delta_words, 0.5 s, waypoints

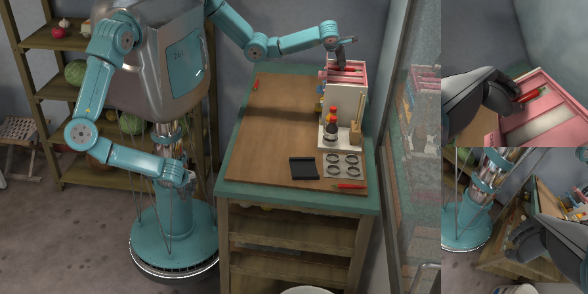R -143 1063 1166, 0 100 0, 42 0 91, 19, tips 15 30 124, 24 64 125, 6 64 126. L 473 839 1683, 31 95 -5, -17 0 -98, 22, tips 14 -28 125, 23 -65 125, 6 -65 125. Base. Camera 1836, -2 59 81, 100 3 0

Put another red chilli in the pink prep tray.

R open 1t500500500i500500500m500500500 L left 2 up 23 near 3 cw 14 tipleft 2 open 2t501502500i500498500m500498500 B500500500
